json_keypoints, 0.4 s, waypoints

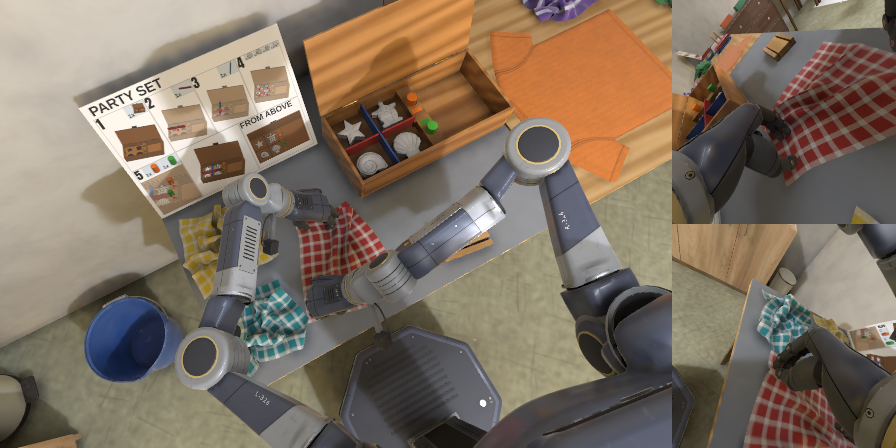R 352 140 44, 1 1 -100, 33 94 2, 0, tips 16 43 123, 24 51 125, 6 51 125, -10 41 61, -21 40 55. L 542 72 15, -1 -2 -100, 32 95 -2, 33, tips 14 -23 125, 24 -72 126, 6 -70 126, -10 -40 66, -21 -39 59. Base. Camera 240 165 946, 29 -14 -95, -47 -88 -1
{"right": {"points": [351.2, 138.4, 164.1, 348.8, 130.8, 44.0, 355.4, 149.7, 44.3], "thumb": [15.6, 43.3, 123.2], "index": [24.4, 51.4, 125.5], "middle": [6.1, 50.9, 125.2], "ring": [-9.5, 41.3, 60.6], "little": [-21.4, 40.1, 55.1]}, "left": {"points": [542.7, 75.1, 135.3, 550.3, 97.3, 14.8, 533.5, 47.5, 16.0], "thumb": [14.4, -23.4, 124.5], "index": [23.6, -72.4, 126.4], "middle": [6.1, -69.5, 125.5], "ring": [-9.7, -40.3, 66.2], "little": [-21.1, -39.5, 59.4]}, "base": [0.0, 0.0, 0.000]}

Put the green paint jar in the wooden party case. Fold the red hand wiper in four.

{"right": {"points": [351.9, 138.3, 163.9, 349.4, 130.6, 43.8, 356.1, 149.5, 44.1], "thumb": [15.7, 46.5, 122.9], "index": [23.2, 49.1, 124.3], "middle": [6.0, 49.7, 124.2], "ring": [-9.6, 40.5, 61.0], "little": [-21.2, 40.1, 55.0]}, "left": {"points": [543.2, 74.8, 134.6, 550.2, 95.9, 14.1, 534.2, 48.4, 15.3], "thumb": [14.8, -24.4, 124.6], "index": [24.0, -69.2, 126.0], "middle": [6.1, -69.4, 125.1], "ring": [-9.5, -40.4, 65.2], "little": [-20.9, -39.5, 59.4]}, "base": [0.3, -0.7, 0.000]}
